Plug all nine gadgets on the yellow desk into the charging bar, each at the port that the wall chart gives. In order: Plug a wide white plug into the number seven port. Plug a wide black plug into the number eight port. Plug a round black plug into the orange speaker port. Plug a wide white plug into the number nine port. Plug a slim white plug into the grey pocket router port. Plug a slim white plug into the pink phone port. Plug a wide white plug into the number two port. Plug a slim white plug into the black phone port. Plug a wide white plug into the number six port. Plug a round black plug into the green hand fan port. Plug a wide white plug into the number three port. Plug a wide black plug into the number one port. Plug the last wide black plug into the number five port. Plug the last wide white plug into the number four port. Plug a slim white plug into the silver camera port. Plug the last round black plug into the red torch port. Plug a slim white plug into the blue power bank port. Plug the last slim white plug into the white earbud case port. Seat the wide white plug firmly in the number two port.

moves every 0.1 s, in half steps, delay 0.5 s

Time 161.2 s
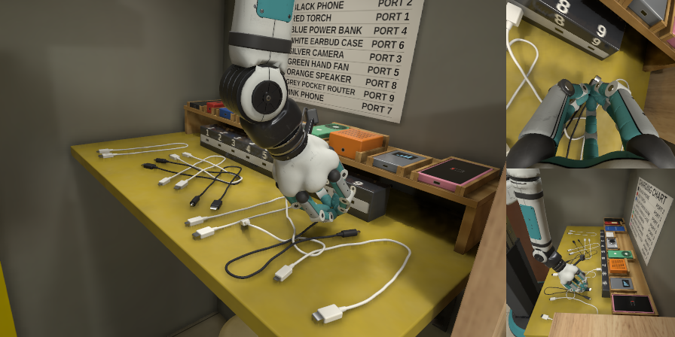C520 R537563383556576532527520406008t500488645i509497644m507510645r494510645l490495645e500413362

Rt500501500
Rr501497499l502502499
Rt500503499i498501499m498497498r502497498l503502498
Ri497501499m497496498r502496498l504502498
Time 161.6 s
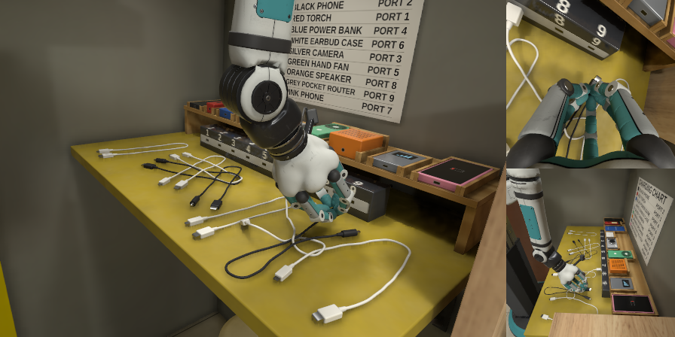C520 R537563383556576532527520406008t500487645i509497645m507510645r494510645l489495645e500413362

Rt500503498i496501498m497496497r503495497l505502497
Rt500501499i499501499m498498498r501497498l502501499
R493498509498502502500r501498499
R487498523496506504500m499498499
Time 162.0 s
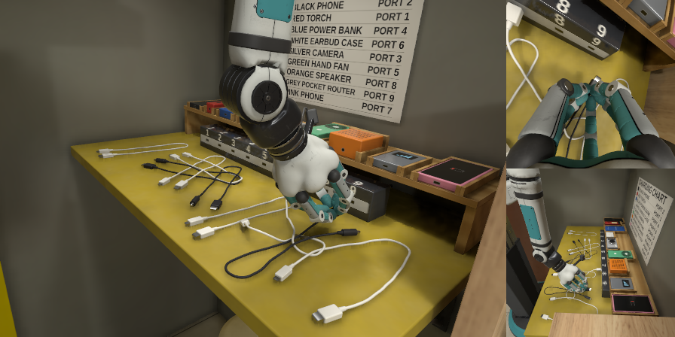C520 R537563383556576532527520406009t500487646i510497645m507510646r493510645l488496645e500413362

R481500544491510507500i499500500
R473500561487514511500
R470498573484514514500t500502499i498501499m498497498r501497498
R469500575484514514500t500500501i501500502m500500501r498501501l497500501
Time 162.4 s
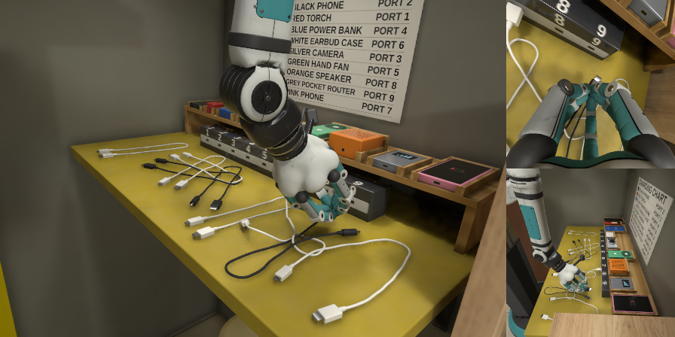C520 R537563383556577532527520406008t500487645i509497644m507510645r494510645l489495645e500413364

R478500566489514511500t500499501i502500501r499500501l498500501
R490502551491510509500t500502499i497501498m497497498r502496498l503502498
R502504532t500506496i492503495m494492494r505492495l509503495
R508502517t500506497m494493495l509503496
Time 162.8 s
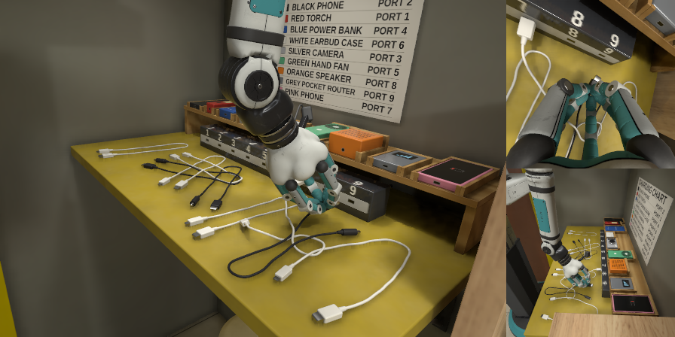C520 R532564393552582521518514403009t500487645i510497645m508510646r494510645l489496645e498410383

R506500505t500501501i501500502m500500501r500501502l499500502
Rt500499501i503499502m501502501r498502502l497499502
Rt500502499i498501499m498497498r502498499l502501499
Rt500502500i500500501m499498500r501499500l501501500
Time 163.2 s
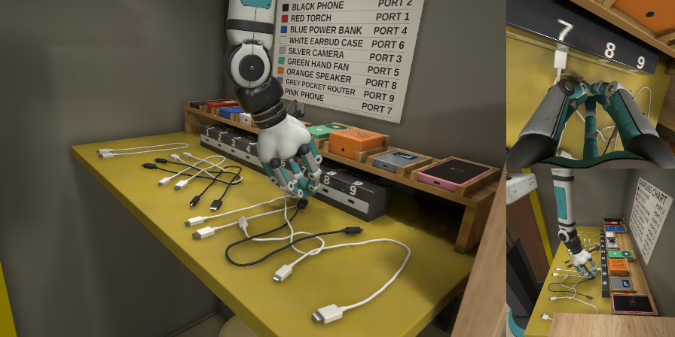C520 R529565407547588510508507401009t500487646i510497645m507510646r493509645l488496645e493408398

Rt500503499i497501499m498497499r502497499l503501499
Ri497501498m497496498r502496498l504501498
Rt500500499i502499500m500500499r499501500l499500500
R499494494502496498500
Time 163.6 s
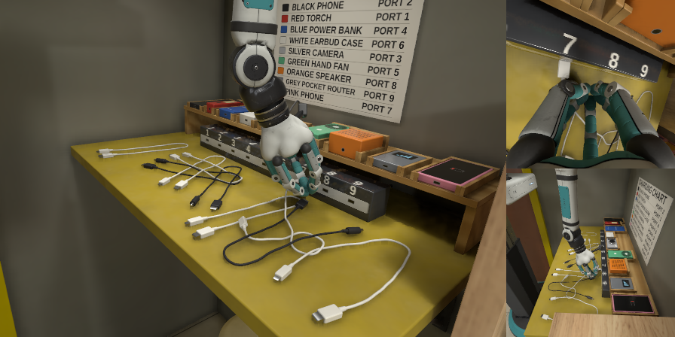C520 R530565408547588510508507401009t500487646i510497646m507510646r493509646l489496646e493408398

R497490490504492496500t500499500i503499501m501501500
R494484481511484493500t500496500i505498500m502503500r497504500l496499500
R493476475515476490500t500499500i502499500m501501500r499501500l499500500
R491474473515472492500t500496500i504499500m502503500r497504500l496499500
R489476475513470493500t500499500i502500500m501501500r499501500l498499500
R484480480511468493500t500496500i505499500m503504500r497504500l495498500
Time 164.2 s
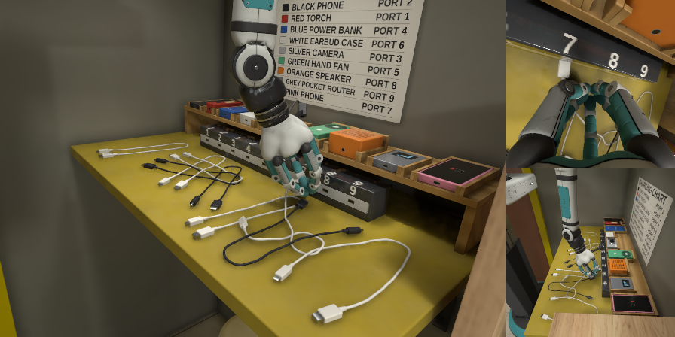C520 R530564407547587512511508401010t500487646i511496646m508511646r493510647l488496646e493408396

R482484484506466497500t500499500i502499500m501501500r499501500l499499500
R483488486504468498500t500496500i504498500m503504500r497504500l496499500
R483488486502470498500t500499500i501499500m501501500r499501500l499500500
R487490488502476498500t500496500i504499500m503504500r497504500l495499500
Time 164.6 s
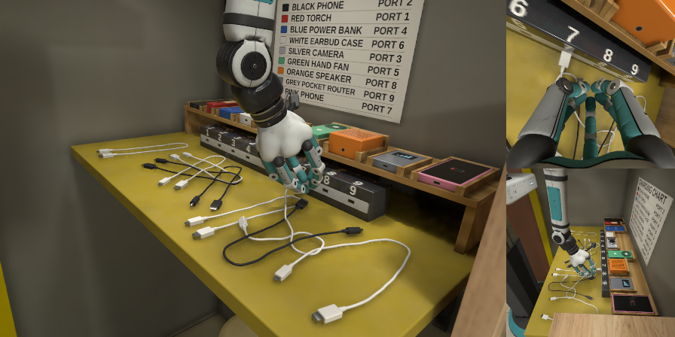C520 R528559403549582529529516406016t500484647i515495646m509513646r491513647l485495646e497406383

R491492493502482498500t500493500i507498500m504506500r496506500l493498500
Rt500491500i509497500m505507500r495507500l491497500
Rr496506500
hold
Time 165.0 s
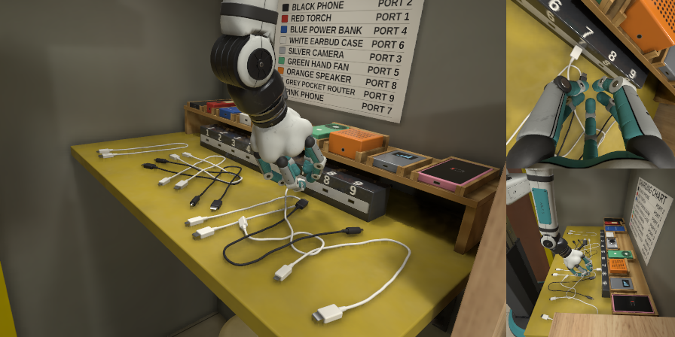C520 R524556400542580544551519416023t500480647i518494646m511516646r489516646l482494646e498404371

hold
R502502502502498498500t500499500m501502500r499501500l499499500
R507506509506496497500t500497500i503499500m502503500r498502500l497499500
R512514515509494493500
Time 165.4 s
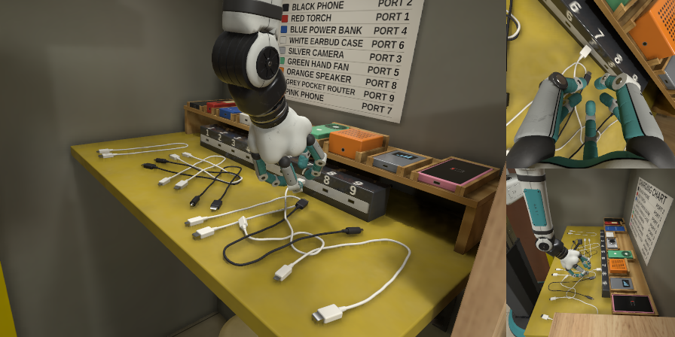C520 R523555399538579549560519422038t500473647i525492646m516521646r484521646l475492646e498404368

R518520522513492491500
R519520524515490490500
R518520522513492489500
R514520518509494493500
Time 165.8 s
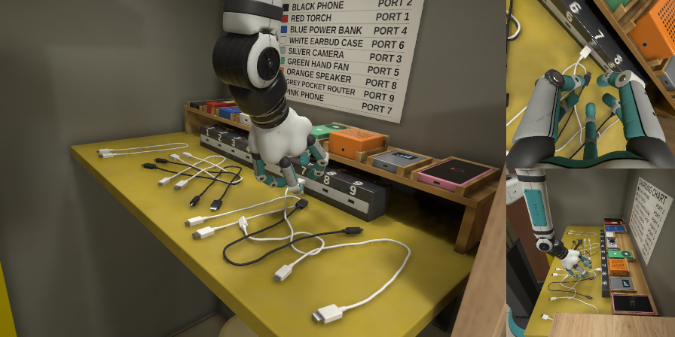C520 R524556400538578550561519423043t500470647i528491646m517524646r483524646l472491646e498406368

R509520513504496496500
R505520509502498498500
R503518506502498500500
R500512504
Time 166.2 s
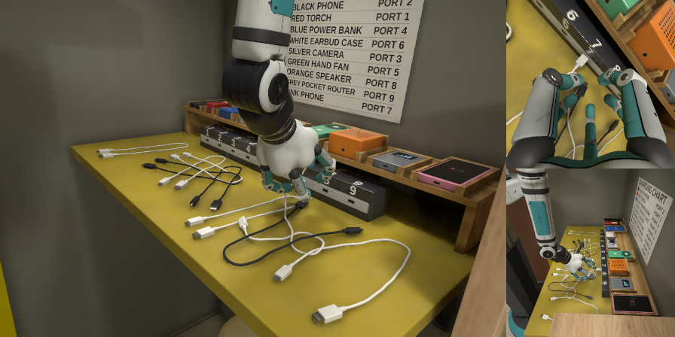C520 R528560405539570560567522429048t500468647i531490646m519526646r481525646l469490646e501415367

R500508502t500502500m499499500r501499500l501500500
R498506498t500505500i496501500m498496500r503496500l504501500
R497504494
R499502492500504498500m498497500l503502500
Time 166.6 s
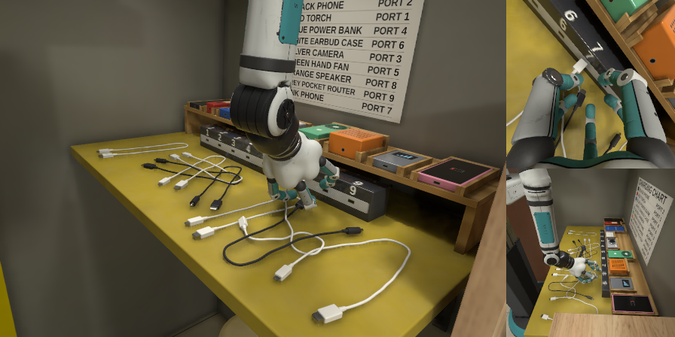C520 R530565408539567563570523432048t500468647i531490646m519526646r481526646l469490646e502421368

R503500490500508498500t500502499i498501499m498498499r502497499l502502499
R506500485500512500500t500508497i490504496m493491495r507491495l510504496
R508498481500516500500t500501500i498501500m499499500r501500500l500501500
R510498479500520500500t500503499i496501499m497497499r503497499l503502499
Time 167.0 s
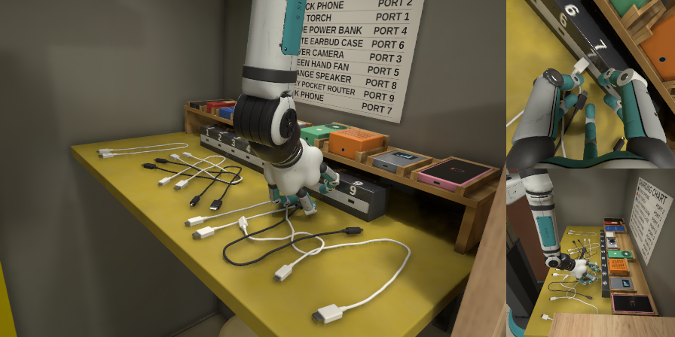C520 R530567408539567563570524432043t500471647i529490646m518524646r482524647l472490646e502423368

R510498481498520500500t500496502i503499503m503504503r497504503l495500503
R508500487498516500500l495500503
R505498491500512498500t500495501i504499501m503504501r496505501l492499503
R502498496t500495500i504499500m503504500r497504500l489499503
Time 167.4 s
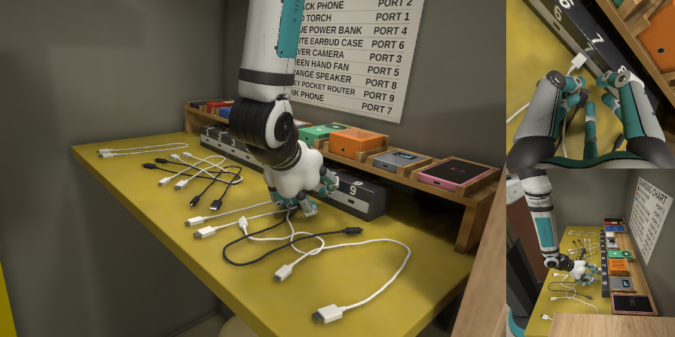C520 R532567405543567561565524428030t500477645i523493644m514519644r487518644l479492644e502424367

R500496500t500499500i502500500m501501500r499502500l491501503
R500496500t500497500i504499500m502503500r498503500l487500502
R498494500t500496500i504498500m503503500r497504500l486499502
R494486497l485499501
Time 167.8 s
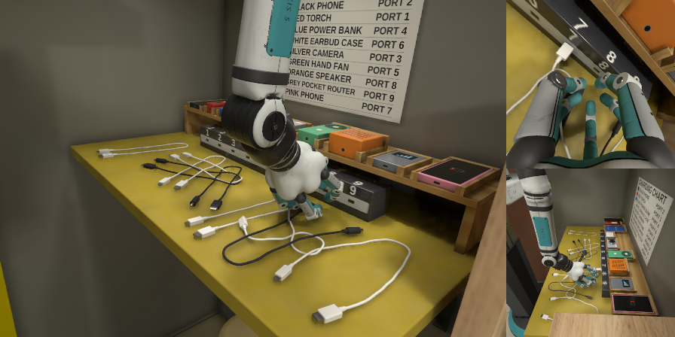C520 R534567402551567554555523420036t500474646i525492647m515521646r485520646l478491645e502423368

R489478495l487500502
R493482495
Ri501500500l503500499
Rl508500499
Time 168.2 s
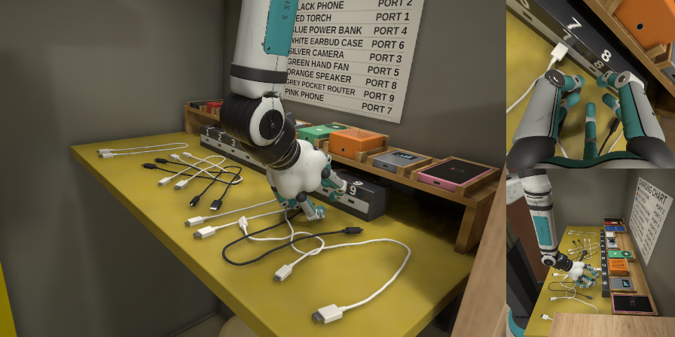C520 R535566401552567553553523419043t500470646i528491646m517524646r483524646l474490646e502422368

hold
R496500500500500502500t500501500i499501500m499500500r501499500l502499499
R494502499496496504500t500503500i498501500m498499500r502498500l503500499
R492504501493492507500t500502499i497501499m498498499r502497499l504501499
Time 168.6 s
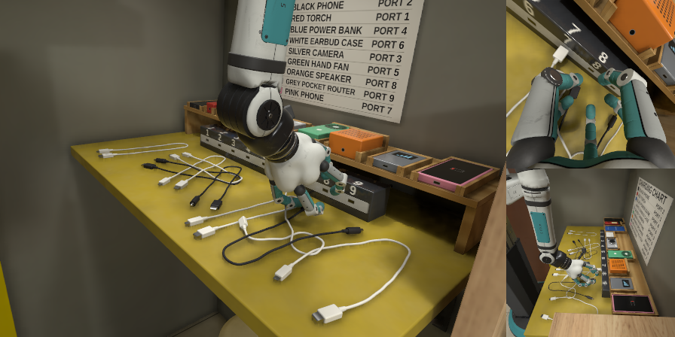C520 R534563401552567553554523419050t500467646i531490646m520526646r481527646l460490648e502419367

R490508503489490509500t500509497i486504495m492489495r508489495l515505495
R490512503487490511500t500501500i499500500m500499500r500499500l501500500
R492514503491492509500t500501500i499500500m500499500r501499500l501500500
R496512502495496506500t500496502i506498503m503505503r496505503l495498503
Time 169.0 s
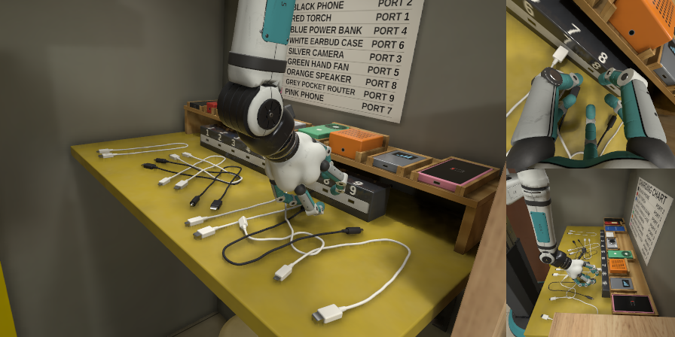C520 R533563401551568553554523419050t500467646i531490646m519526646r481527646l467489646e501419367

R496510500m502503502
R498506500r498502501
R496502504i501500500
R493500505l499501500
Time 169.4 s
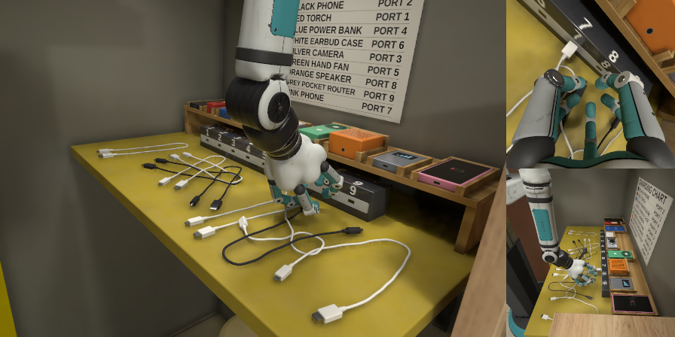C520 R532566401543575551558520421037t500473645i524492645m515521644r485521644l475492644e501417369

R493500507502500498500
R495498507504500496500
R501498508507500495500
R505500509509500493500l499499500
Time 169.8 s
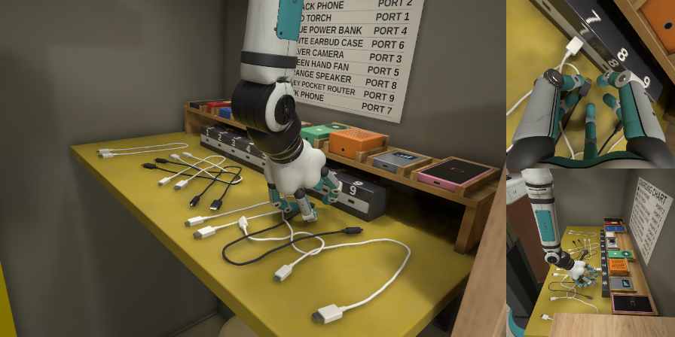C520 R531568402541576550558520421045t500470647i529491647m518525647r482524646l471490647e501419370

R505500509507500493500l499498500
R503498506507500493500
Rl499498501
R500500500
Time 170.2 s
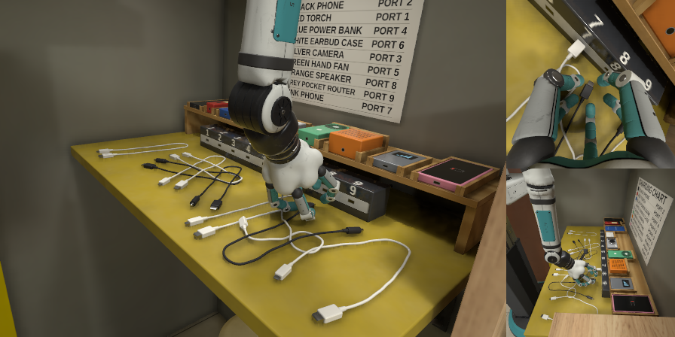C520 R530568403542575552559521422045t500470647i529491646m518525647r482524646l471492646e502420370

hold
hold
hold
R500500502t500501500i499500500m499499500r501500500l501501500
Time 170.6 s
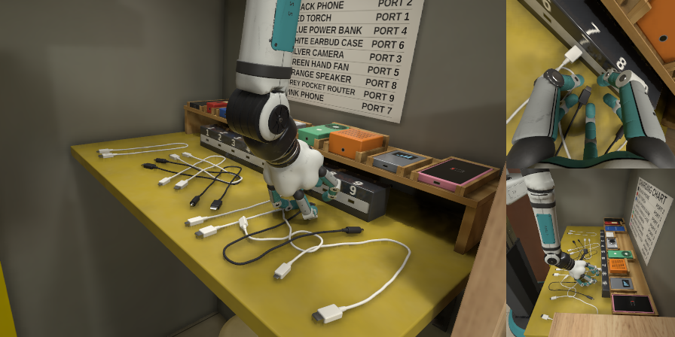C520 R532568405545570556560522423045t500470647i529491646m518525647r482524646l471491646e502422370

R502502502t500503499i496501499m497496499r502498499l503502499
Rt500508497i490503496m493491496r506492496l510504496
R498502498t500510496i487504494m492489494r507489495l513505494
Rt500512495i484505492m490486492r510486493l516506492
R496500496t500507497i490503496m494492495r506490495l511505495
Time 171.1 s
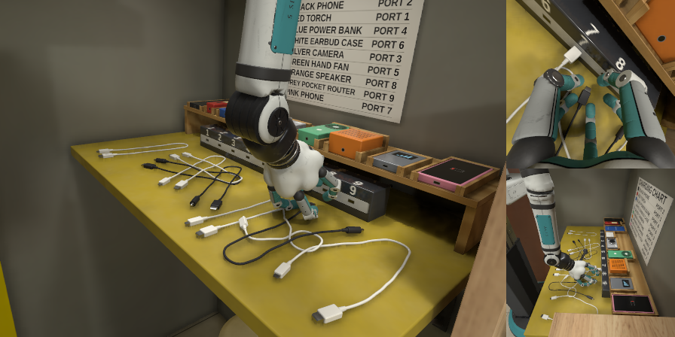C520 R532568405545570556560522423045t500470647i529491646m518525647r482524646l471490647e502422370

R496500498t500506498i492503497m495493497r505488495l510507495
R496500498t500505499i494502498m497495498r503488495l509508495
Ri495502498m497495498r503487495l509509495
Rt500502500i498501500m499498500r501490497l506508497
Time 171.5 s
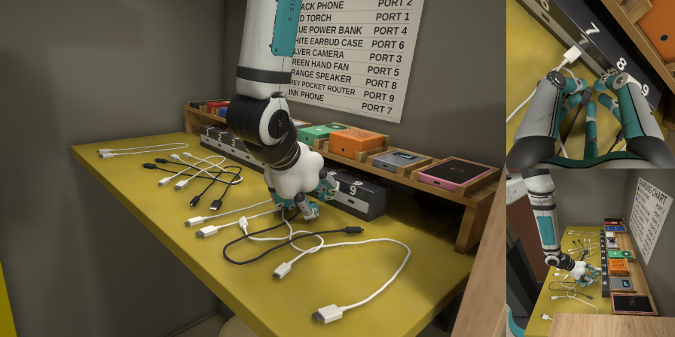C520 R532569405545570556560522423023t500480643i516495641m510514641r490519643l482491643e502423370

Rt500504499i495503498m498496498r502487495l509509495
Rt500505498i494503497m497495497r503486493l510510494
Rt500506498m496494497r504485493l510510494
Ri494503497l511510493
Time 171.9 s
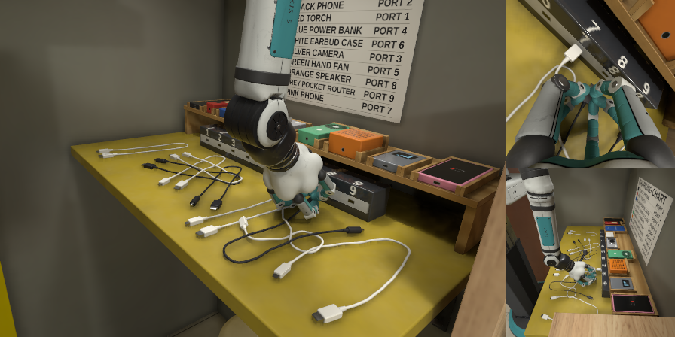C520 R532569405545570556560522423012t500486641i509496639m505508639r495517642l487490641e502424369

Ri494503497m497494497r504484493
Rt500506497i493504496r504484492
Ri493504496m497494497r504483492l511510493
Rm497493496r504483491l512510492
